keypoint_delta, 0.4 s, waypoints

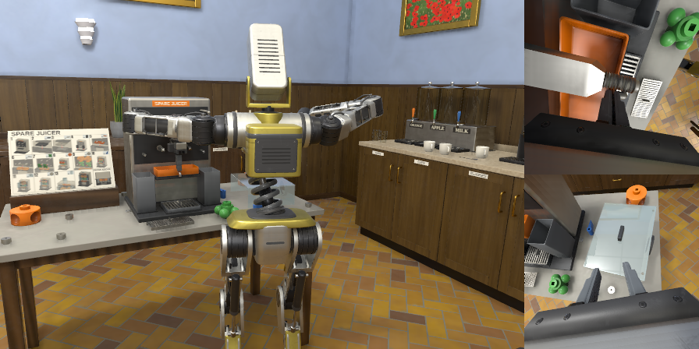R 94 279 1871, -44 76 47, 73 -1 69, 40. L -367 362 1776, 0 100 0, 45 0 -89, 2. Base. Camera 565, 0 21 98, 100 -2 0

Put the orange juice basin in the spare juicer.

R500500500 L499501500509500487495501513 B500500500
